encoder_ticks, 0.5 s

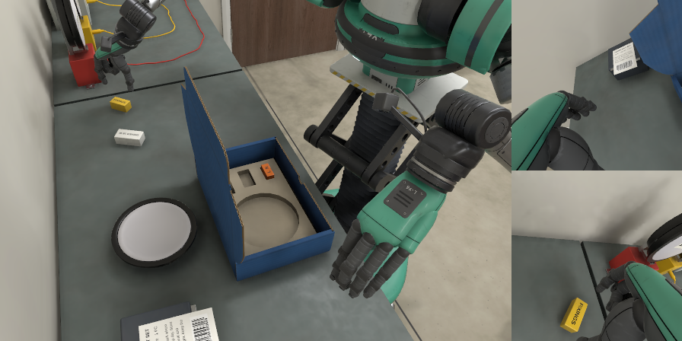R joints 80 76 -83 99 48 -80 92, 515 -479 83, 0 2 -100, 46 -89 -1, 45, tips 15 6 124, 15 88 126, 6 43 74, -10 40 66, -22 39 60. L joints 32 50 -3 121 48 -96 25, 493 311 204, 0 0 -100, -100 0 0, 96, tips 15 12 123, 21 -106 124, 4 -106 125, -12 -107 122, -28 -104 102. Torso joints 241. Base. Camera 814 445 687, -45 -53 -72, -77 64 1
2961,2911,1104,3175,2589,1137,3100,45,15,6,124,15,88,126,6,43,74,-10,40,66,-22,39,60,2417,2617,2018,3422,2595,950,2331,96,15,12,123,21,-106,124,4,-106,125,-12,-107,122,-28,-104,102,241,0,0,2048

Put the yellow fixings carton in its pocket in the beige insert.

2956,2909,1103,3160,2581,1152,3093,44,15,6,124,15,88,126,6,44,73,-10,40,66,-21,39,60,2417,2617,2018,3422,2595,950,2331,96,15,12,123,21,-106,124,4,-106,125,-12,-107,122,-28,-104,102,241,0,0,2048
